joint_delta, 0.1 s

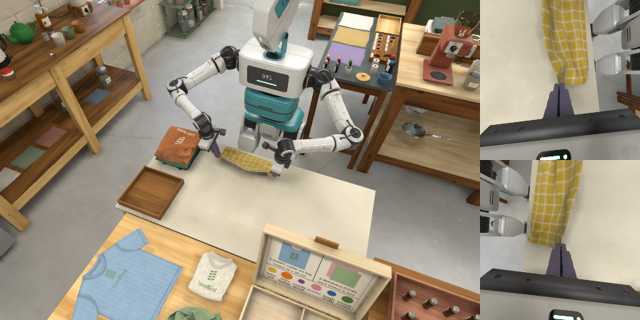R joints 70 37 -73 97 -91 95 -32, 425 -136 872, -19 15 -97, 98 2 -19, 2. L joints 67 43 -70 100 -91 95 -33, 421 167 871, -18 -16 -97, -98 -2 19, 2. Torso joints 355. Base. Camera 1292 377 2018, -59 -26 -76, -41 91 0

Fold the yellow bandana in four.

R499472493435503506467501 L502469491431503510468501 B500500500
